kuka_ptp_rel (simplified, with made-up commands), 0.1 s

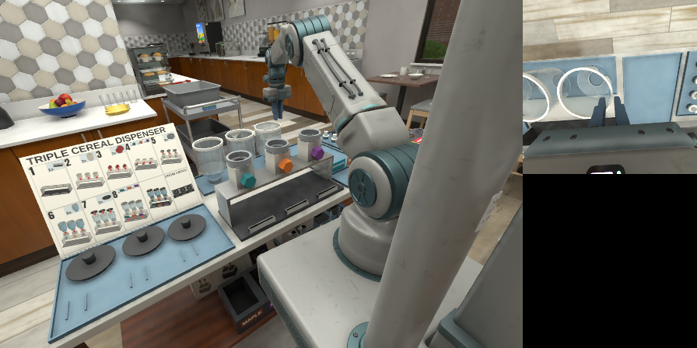R joints 10 52 -10 54 9 75 -24, 706 -165 204, 0 1 -100, 9 -100 -1, 15. Torso joints 527. Base. Camera -144 337 502, 78 -37 -50, -46 -88 -7

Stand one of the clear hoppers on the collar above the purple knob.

PTP_REL {A1 0.12, A2 0.25, A3 0.04, A4 -0.35, A5 0.02, A6 0.12, A7 -0.05}
